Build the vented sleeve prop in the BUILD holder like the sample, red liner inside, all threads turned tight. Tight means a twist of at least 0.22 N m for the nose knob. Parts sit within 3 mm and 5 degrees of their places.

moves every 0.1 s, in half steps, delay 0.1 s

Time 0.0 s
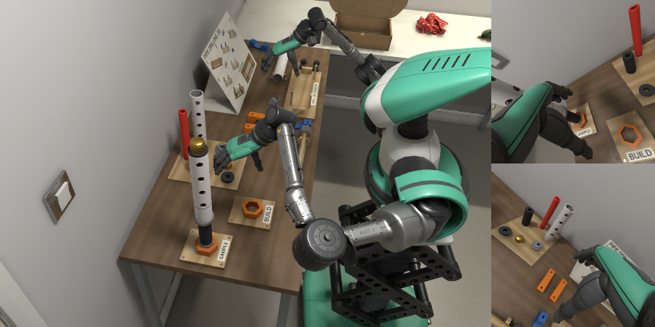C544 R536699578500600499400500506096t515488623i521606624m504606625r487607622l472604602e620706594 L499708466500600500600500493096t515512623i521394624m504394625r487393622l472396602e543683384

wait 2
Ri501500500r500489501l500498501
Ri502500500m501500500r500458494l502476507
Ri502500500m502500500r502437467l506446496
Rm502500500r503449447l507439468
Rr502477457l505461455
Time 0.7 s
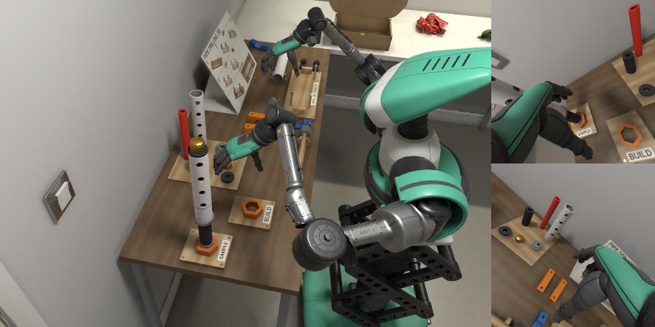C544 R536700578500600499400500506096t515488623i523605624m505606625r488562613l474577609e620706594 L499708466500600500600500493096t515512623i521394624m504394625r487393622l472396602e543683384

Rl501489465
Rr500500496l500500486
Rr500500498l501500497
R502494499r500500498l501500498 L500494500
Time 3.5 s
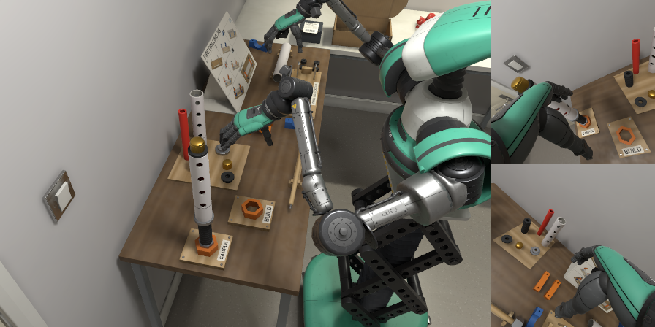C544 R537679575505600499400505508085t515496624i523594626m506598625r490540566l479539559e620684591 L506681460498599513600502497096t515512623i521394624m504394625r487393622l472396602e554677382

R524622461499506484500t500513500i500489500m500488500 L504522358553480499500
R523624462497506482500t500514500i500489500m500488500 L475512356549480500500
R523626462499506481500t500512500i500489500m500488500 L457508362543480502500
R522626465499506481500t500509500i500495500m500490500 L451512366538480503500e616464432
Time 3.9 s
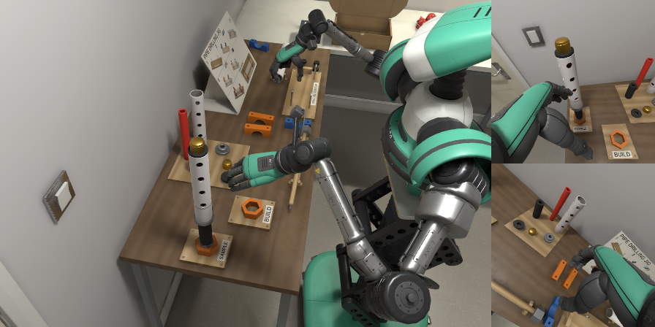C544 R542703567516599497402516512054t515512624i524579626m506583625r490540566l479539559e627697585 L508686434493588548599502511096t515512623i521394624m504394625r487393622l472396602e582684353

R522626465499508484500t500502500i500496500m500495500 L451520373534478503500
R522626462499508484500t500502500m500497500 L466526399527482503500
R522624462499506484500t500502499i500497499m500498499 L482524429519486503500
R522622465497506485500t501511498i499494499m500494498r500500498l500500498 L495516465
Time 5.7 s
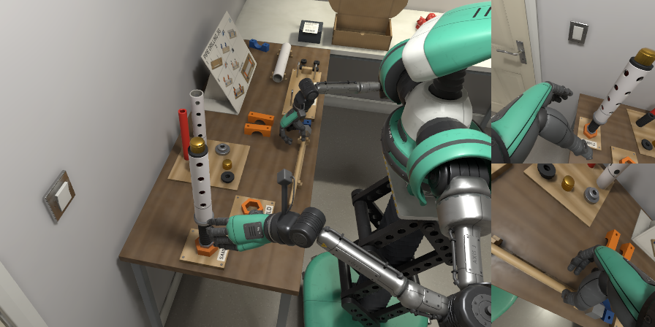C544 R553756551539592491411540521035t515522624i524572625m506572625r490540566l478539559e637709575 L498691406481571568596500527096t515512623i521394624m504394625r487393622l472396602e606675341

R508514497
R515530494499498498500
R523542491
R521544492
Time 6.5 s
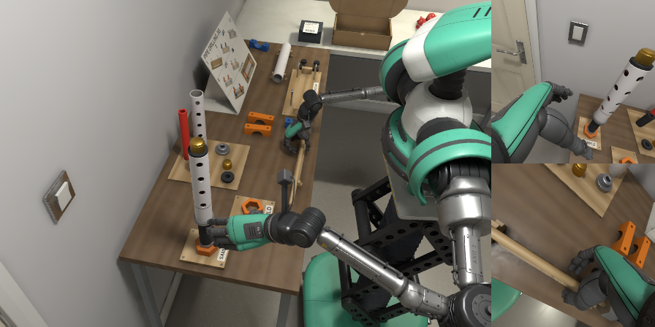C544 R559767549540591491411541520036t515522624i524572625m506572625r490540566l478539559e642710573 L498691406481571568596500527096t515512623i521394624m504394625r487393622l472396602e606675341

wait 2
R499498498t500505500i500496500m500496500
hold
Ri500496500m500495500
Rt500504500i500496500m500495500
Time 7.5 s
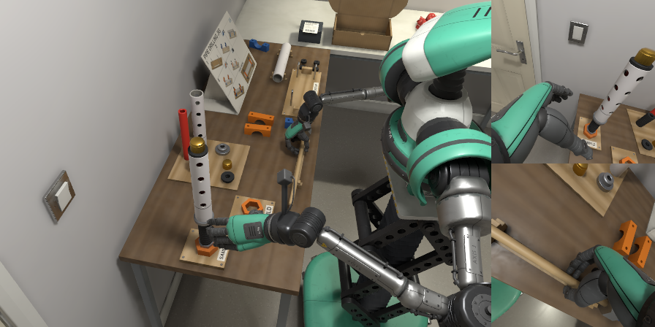C544 R559767549540591491411541520020t515529624i524565625m506564625r490540566l478539559e643710572 L498691406481571568596500527096t515512623i521394624m504394625r487393622l472396602e606675341

Rt500504500i500496500m500495500
Rt500504500i500496500m501500500
Rt500499500i500496500m500501500
Rt500501499i500499500m500498499
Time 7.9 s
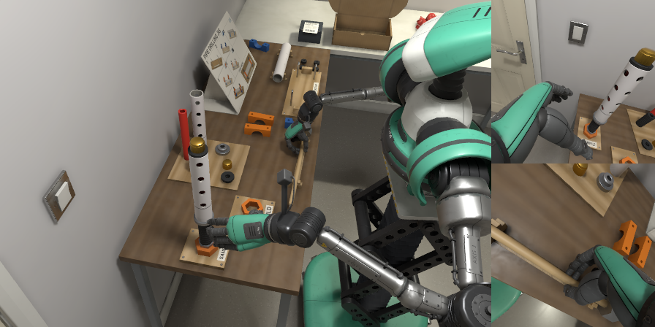C544 R558767549540591491411541520014t515532625i524560625m506560626r490540566l478539559e643710572 L498691406481571568596500527096t515512623i521394624m504394625r487393622l472396602e606675341

Rt501509497i499496498m500494498r500500499l501500499
Rt502518494i499493497m500491496r500500497l501500497
Rt502523492i498491496m499489495
R500494500t502521493r500500497
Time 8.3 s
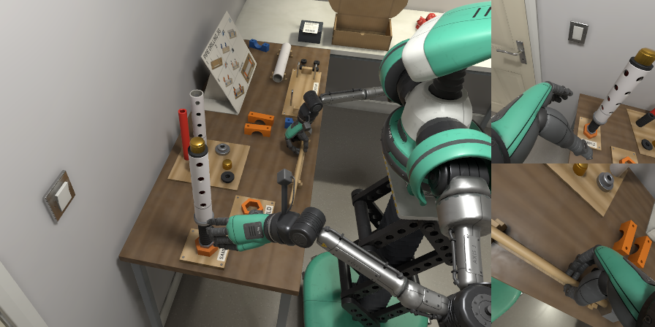C544 R559767549540591491411541520011t515533624i524559625m507559625r490540565l479539558e643710572 L498691406481571568596500527096t515512623i521394624m504394625r487393622l472396602e606675341

R500476500i498491497r500500497l500500498
R500456500l501500498
R500448500r500500497l501501498
R500452500i499489496r500500497l500501498
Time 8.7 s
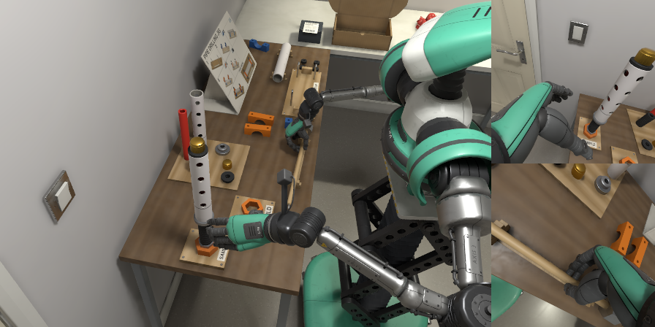C544 R559763549540591491411541520010t515534624i523560625m506559625r490540561l479540555e643709573 L498691406481571568596500527096t515512623i521394624m504394625r487393622l472396602e606675341

R500468500
Rt501519493r500501498l500500498
hold
hold
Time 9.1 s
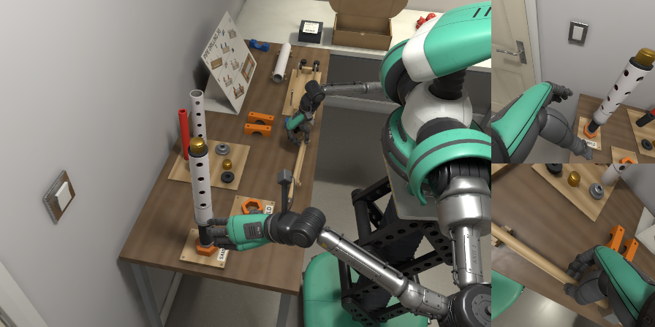C544 R559757549540591491411541520010t516534624i524559625m506559625r490540558l479540553e642708574 L498691406481571568596500527096t515512623i521394624m504394625r487393622l472396602e606675341

Rr500501499l500501499
R500496500498500501500
R500480500496502501500
R498460497490502502500r499501499l500501499
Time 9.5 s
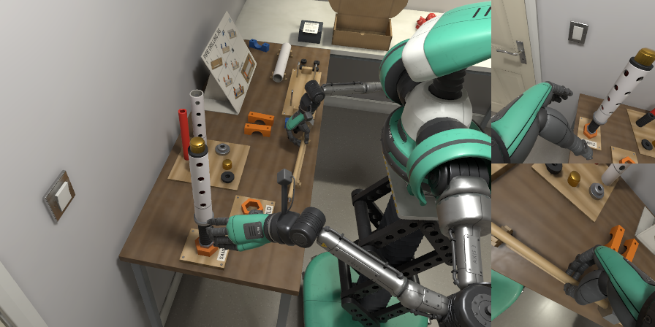C544 R559757549540591491411541520010t516534624i524559625m506559625r490541557l478541551e642708574 L498691406481571568596500527096t515512623i521394624m504394625r487393622l472396602e606675341

R487444482472502505500
R475436461454504510500
R460436435445504512500
R450442418443504513500 L500500500
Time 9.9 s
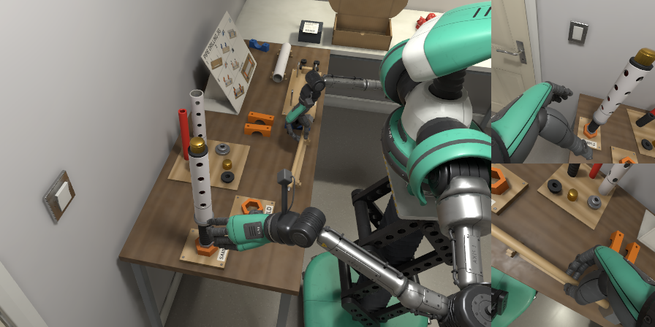C544 R556747545536590474410540514010t515534624i524559625m506559625r490542556l478542551e642710573 L498691406481571568596500527096t515512623i521394624m504394625r487393622l472396602e606675341

R440448408445504516500
R438454404448504517500
R435458404448504517500
R432460403447506518500
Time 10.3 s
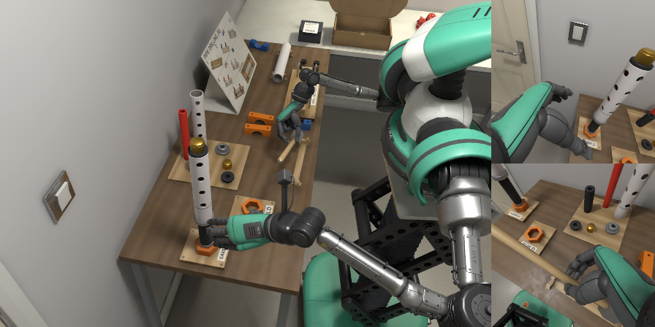C544 R544735526526577441406534502010t515534624i524559625m506559625r490542556l478542551e634718565 L498691406481571568596500527096t515512623i521394624m504394625r487393622l472396602e605675341

R431462404445506519500
R429466406443506520500
R427472402440508522500
R426482401437510522500
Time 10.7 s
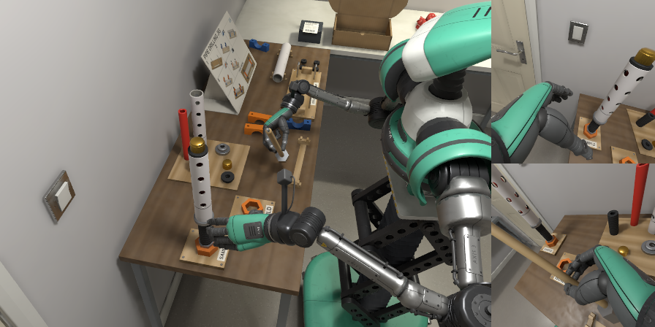C544 R530726506516552416402521494010t515534624i524559625m506559625r490542556l478542551e626726552 L498691406481571568596500527096t515512623i521394624m504394625r487393622l472396602e605675341

R430494400439510521500e476520420
R435506404445510519500e475510447
R449516421459508514500e477504467
R466520444471506508500e481502477
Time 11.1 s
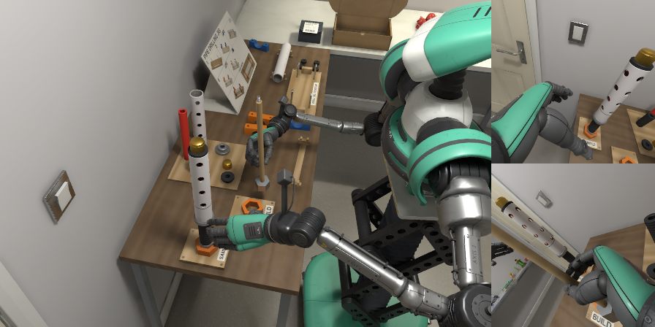C544 R515722486506514401400504494010t515534624i524559625m506559625r490542556l478542551e620731537 L498691406481571568596500527096t515512623i521394624m504394625r487393622l472396602e606675341

R482512471485504503500e491500487
R495506489
hold
hold
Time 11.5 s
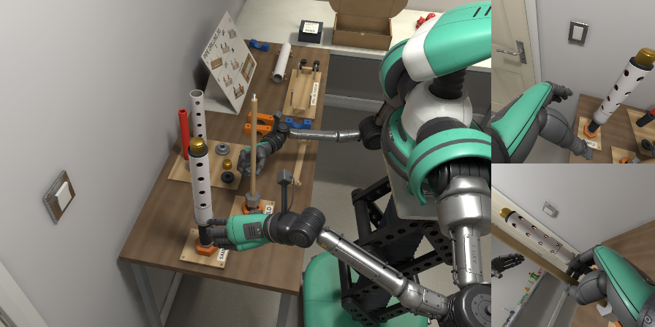C544 R510724478503501400400500497010t515534624i524559625m506559625r490542556l478542551e617731534 L498691406481571568596500527096t515512623i521394624m504394625r487393622l472396602e606675341

hold
hold
hold
R501502502
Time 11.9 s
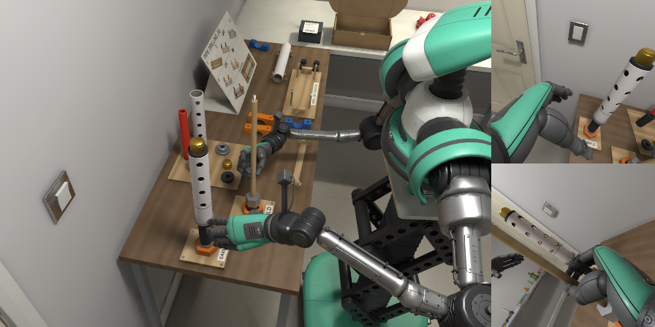C544 R510725478503501400400500497010t515534624i524559625m506559625r490542556l478542551e617731534 L498691406481571568596500527096t515512623i521394624m504394625r487393622l472396602e606675341

hold
hold
hold
R501510502500504503500e509500509
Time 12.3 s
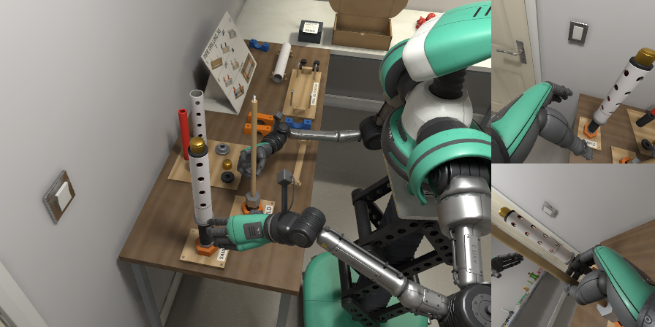C544 R511725478503501400400500497010t515534624i524559625m506559625r490542556l478542551e617731534 L498691406481571568596500527096t515512623i521394624m504394625r487393622l472396602e606675341

R502522506500508503500e513500515
R505528507500508503500e513500515
R503524505e509498509
R501522502e502498506
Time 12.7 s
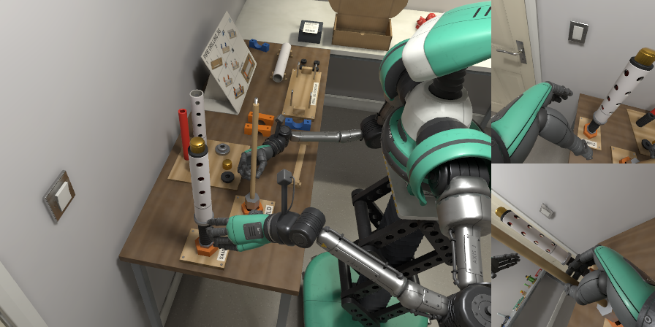C544 R511729479499501400400499501010t515534624i524559625m506559625r490542556l478542551e619731536 L498691406481571568596500527096t515512623i521394624m504394625r487393622l472396602e606675341

R498520501e497498507
R500512500e499500506
R500504500e500500503
hold
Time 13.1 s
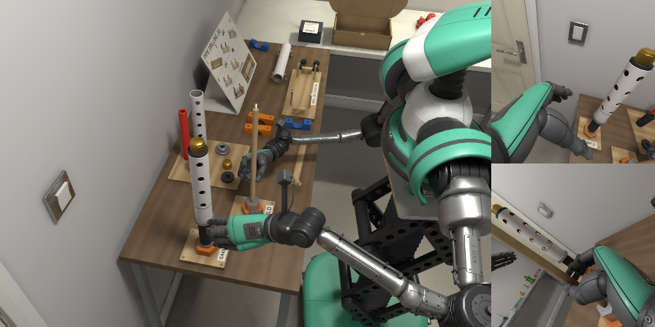C544 R511733479498501400400499502010t515534624i524559625m506559625r490542556l478542551e619731537 L498691406481571568596500527096t515512623i521394624m504394625r487393622l472396602e606675341

hold
hold
hold
R500508500
R500520500
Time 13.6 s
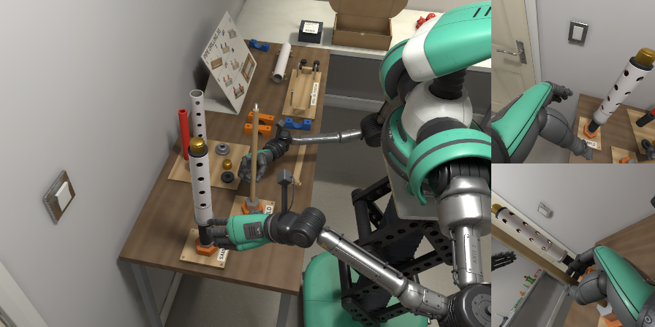C544 R511733479498501400400499502010t515534624i524559625m506559625r490542556l478542551e619731537 L498691406481571568596500527096t515512623i521394624m504394625r487393622l472396602e606675341

R502526499
R500522500e500498503
R500514500e499498508
hold
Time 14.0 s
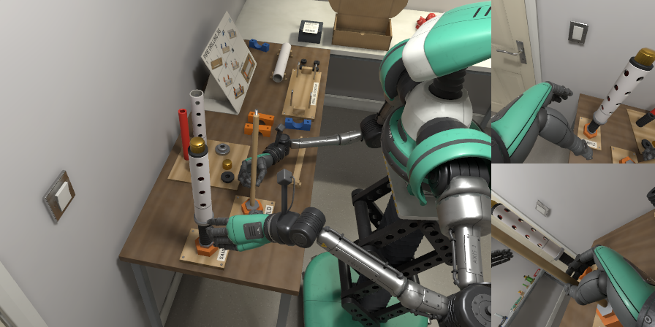C544 R511737479498500400400499502010t515534624i524559625m506559625r490542556l478542551e619731536 L498691406481571568596500527096t515512623i521394624m504394625r487393622l472396602e606675341

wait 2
Rt500514495i498492497m500492496r500501500
R501504502t500505499i499497499m500497499
Rt500499500i500501500m500501500r500499500
Rt500499500r500499500
Rt500499500i500502500m500502500
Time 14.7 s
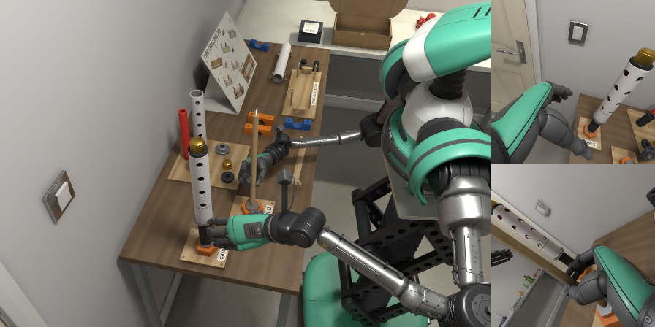C544 R511738479498500400400498502013t516532624i524560625m506560625r490542556l478542551e618731537 L498691406481571568596500527096t515512623i521394624m504394625r487393622l472396602e606675341

Rt500498500i500502500m500502500
Rt500495500i500506500m500507500r500500501l500499501
Rt499489500i500511500m500511500r500498503l501497503
Rt499485500i500515500m500515500r500499506l501498505
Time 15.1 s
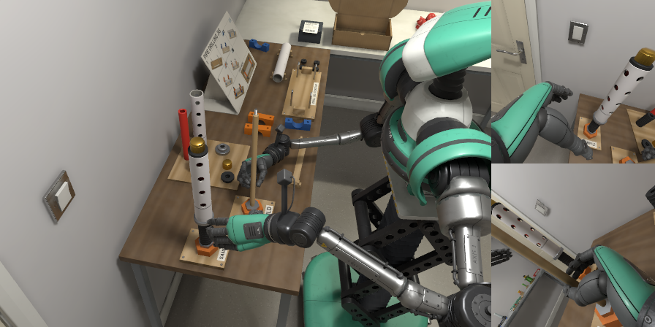C544 R511738479498501400400499502019t516530624i524563625m506563625r490542556l478542551e619731537 L498691406481571568596500527096t515512623i521394624m504394625r487393622l472396602e606675341

Rt500486500i500514500m500514500r500499504l500499503
Rt500491500i500509500r500500503l500501504
Rr500500502l500499504
Rr500500502l501499504
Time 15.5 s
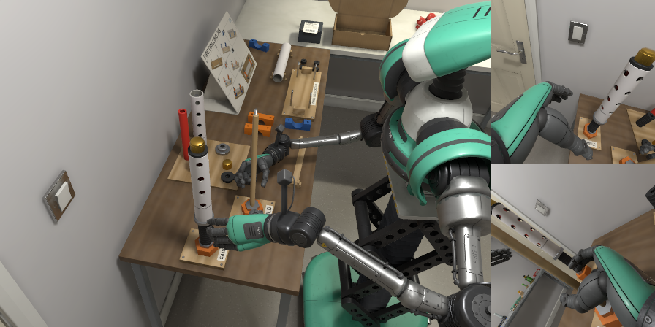C544 R511738479498501400400499502051t515514624i524580625m506580625r490540562l478540555e619731537 L498691406481571568596500527096t515512623i521394624m504394625r487393622l472396602e606675341

Rr500500502
Rr500500502
Rr500500502
R500498503
hold
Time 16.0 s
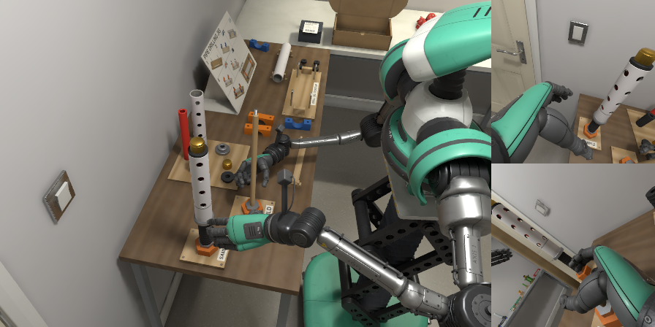C544 R511738479498501400400499502054t515512624i524581625m506581625r490540565l479539559e619731537 L498691406481571568596500527096t515512623i521394624m504394625r487393622l472396602e606675341

R499500506
R500500524
R501500550500502500500
R501498568503506498500
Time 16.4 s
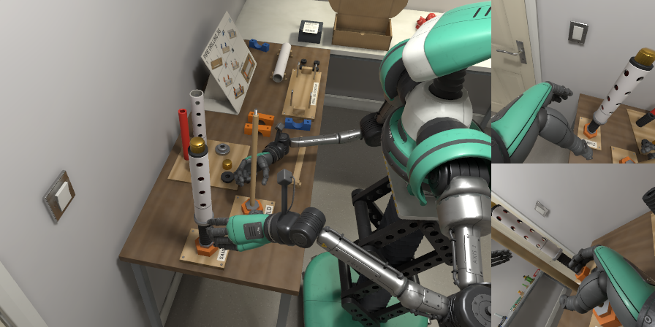C544 R511738483498501400400499502054t515512624i524581625m506581625r490540566l479539559e619731538 L498691406481571568596500527096t515512623i521394624m504394625r487393622l472396602e606675341

R495498577506514498500
R470502582511532495500
R441510587517550493500
R418516589519558492500
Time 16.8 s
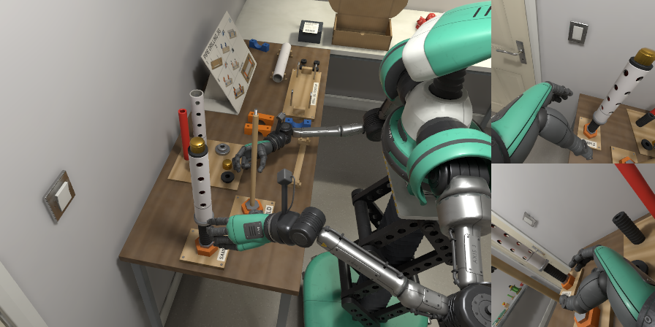C544 R506739498483507402401501517054t515512624i524581625m506581625r490540566l479539559e622730543 L498691406481571568596500527096t515512623i521394624m504394625r487393622l472396602e606675341

R411520586516560491500
R418524582513556494500
R430524578511552495500
R437524578509550496500
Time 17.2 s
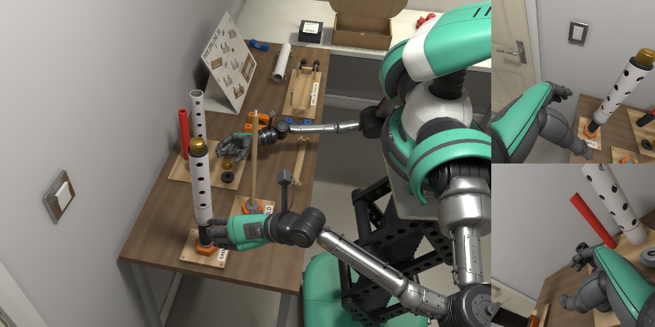C544 R488744516448518417416502554054t515512624i524581625m506581625r490540566l479539559e619729545 L498691406481571568596500527096t515512623i521394624m504394625r487393622l472396602e606675341

R445524578509550496500
R456524567509544496500
R467520550507536495500
R482512527505522497500
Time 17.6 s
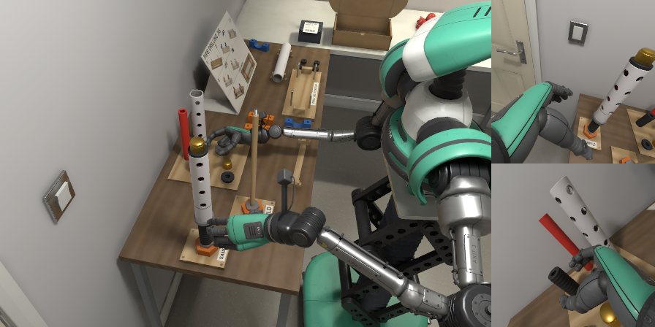C544 R477748532425524438436500577054t515512624i524581625m506581625r490540566l479539559e613731533 L498691406481571568596500527096t515512623i521394624m504394625r487393622l472396602e606675341

hold
R500502500
hold
hold
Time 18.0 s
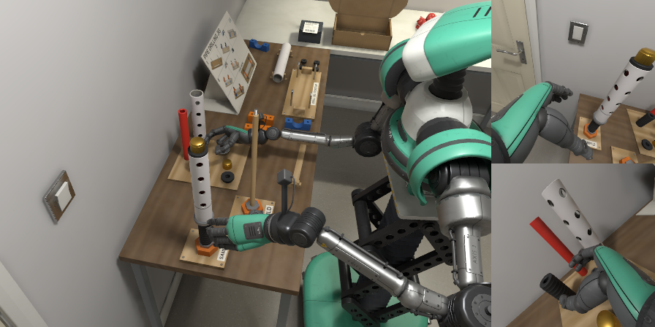C544 R476749534422526443441500581054t515512624i524581625m506581625r490540566l479539559e610731525 L498691406481571568596500527096t515512623i521394624m504394625r487393622l472396602e606675341

Rt500497501i499504501m500495498
Rt500490501i497512501m499482489
Rt500482500i494519500m499469471
Rt500480498i493519498m500469458
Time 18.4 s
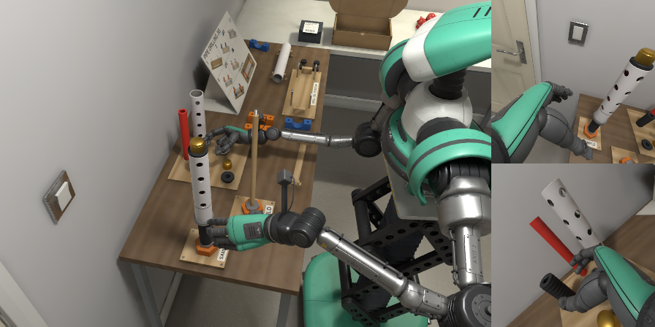C544 R476749534422526444441500581058t515506625i522589626m505568618r490540566l479539559e610731524 L498691406481571568596500527096t515512623i521394624m504394625r487393622l472396602e606675341

Rt500485497i494512497m501484465
Rt500493498i497505498m501494479
Rm500499491
hold
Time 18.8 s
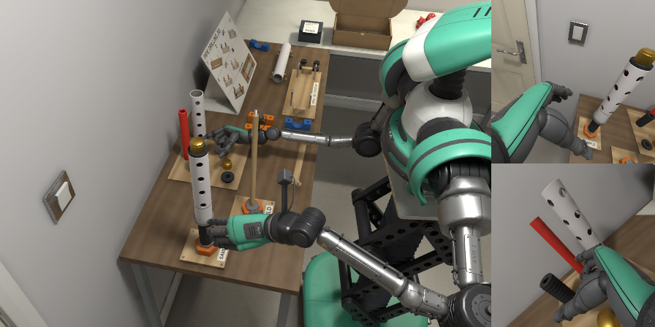C544 R476749534422526444441500581071t515488623i515604624m506544577r490540566l479539559e610731524 L498691406481571568596500527096t515512623i521394624m504394625r487393622l472396602e606675341

hold
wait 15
R496500498t500511501i500495501
R491502494t500516501i500489501
R489504491t500516501i500488501
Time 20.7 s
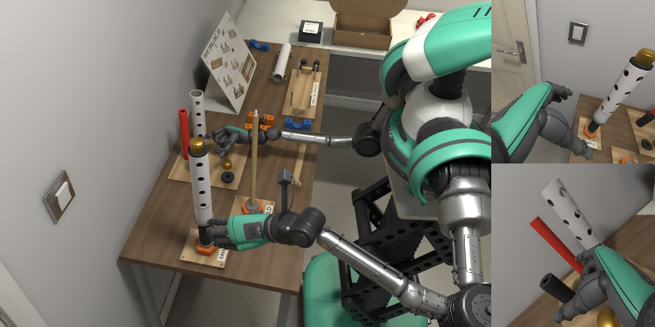C544 R475749534422526444441500581068t515490623i515602625m506544574r490540566l479539559e609731524 L498691406481571568596500527096t515512623i521394624m504394625r487393622l472396602e606675341

R488504489t500513500i500492499
R489504491t500507500i500492499
R489502491t500506500i500491499
R490502492t500507500i500495500
